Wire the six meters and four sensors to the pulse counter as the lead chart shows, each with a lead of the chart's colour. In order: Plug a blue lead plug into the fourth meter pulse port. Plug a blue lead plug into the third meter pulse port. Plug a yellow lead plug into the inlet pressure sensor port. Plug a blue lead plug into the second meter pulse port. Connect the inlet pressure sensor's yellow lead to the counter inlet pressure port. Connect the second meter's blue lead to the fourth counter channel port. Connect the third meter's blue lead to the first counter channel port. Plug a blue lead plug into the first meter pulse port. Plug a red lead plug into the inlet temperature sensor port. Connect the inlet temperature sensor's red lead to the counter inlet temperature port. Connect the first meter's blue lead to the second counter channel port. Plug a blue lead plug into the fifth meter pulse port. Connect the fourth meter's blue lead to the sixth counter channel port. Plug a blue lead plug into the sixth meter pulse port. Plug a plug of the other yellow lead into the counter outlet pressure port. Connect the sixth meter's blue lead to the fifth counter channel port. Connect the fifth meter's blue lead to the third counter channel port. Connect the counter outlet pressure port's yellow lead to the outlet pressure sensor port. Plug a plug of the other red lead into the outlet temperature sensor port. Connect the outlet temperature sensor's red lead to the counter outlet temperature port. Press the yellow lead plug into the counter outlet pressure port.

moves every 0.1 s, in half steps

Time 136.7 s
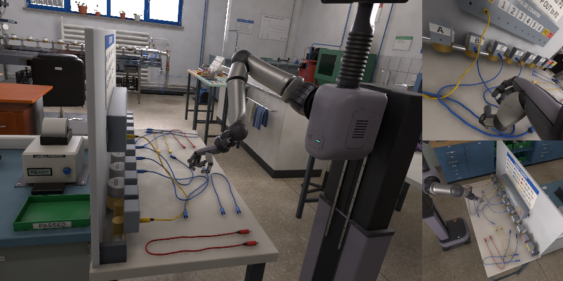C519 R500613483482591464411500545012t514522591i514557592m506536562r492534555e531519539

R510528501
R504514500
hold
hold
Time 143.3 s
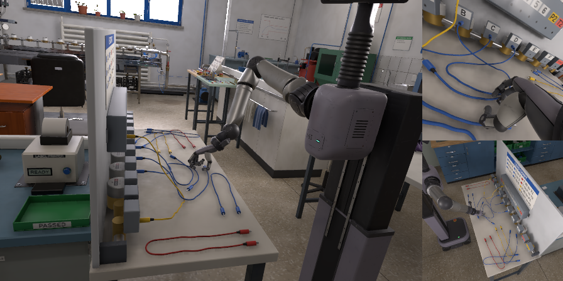C519 R500624514492593464402500521013t514522590i514557591m506537562r492533556e550521559

R502466496
R499456486498502500500
R496450468494504502500
R490460437490506503500
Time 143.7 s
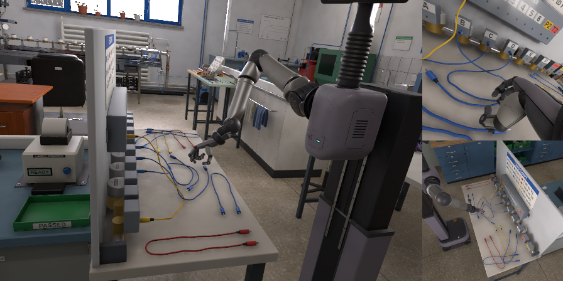C519 R500616512491592462403500523013t514522590i514557591m506537562r492533556e551514557

R485480407484508503500
R482494389482510503500
R482502385482512505500
R487506405484510505500
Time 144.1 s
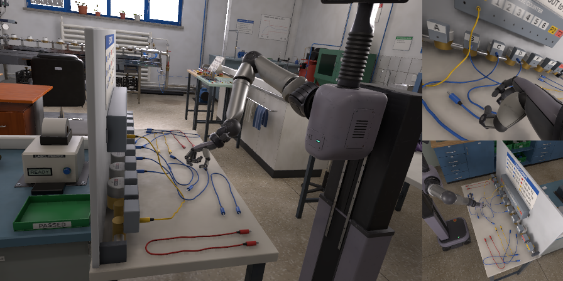C519 R497614494487588455404500528013t514522590i514557591m506537562r492533556e542518552

R491512430486508505500
R495514462
R499514484
hold
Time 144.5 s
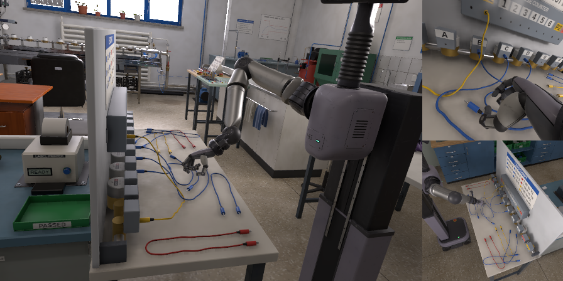C519 R495616485483585450405500532013t514522590i514557591m506537562r492533556e536524548

R502504498
hold
hold
hold
R499508492500504500500
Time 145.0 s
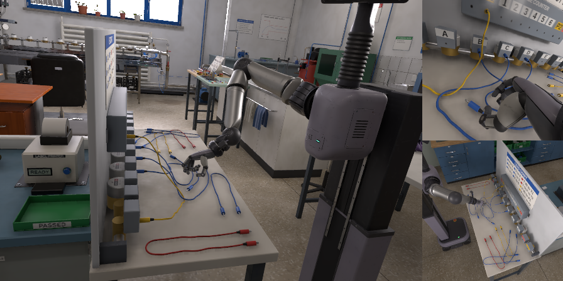C519 R495617485483585450405500532013t514522590i514557591m506537562r492533556e536525548

R499518484500508500500
R498528474500510500500
R496534470500510500500
R496534474
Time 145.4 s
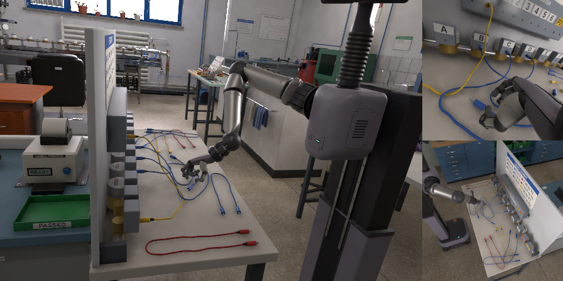C519 R495621482481585451407500536013t514522590i514557591m506537562r492533556e531528542

R497530482t501504500i501496500
R499524490t501505500
R502516496i501495500
R502508498i500496500
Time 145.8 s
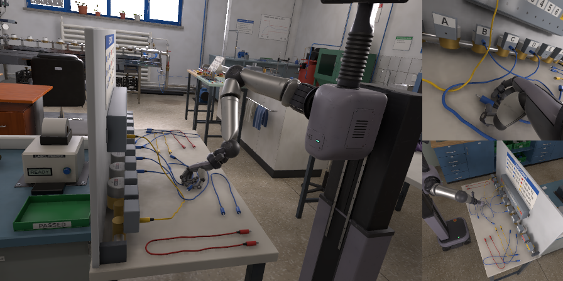C519 R494626480480585451407500538008t514525590i515554591m506537562r492533556e528532538

Ri500496500
Rt500498500i500496500
Rt499496500i500496500
Ri501495500
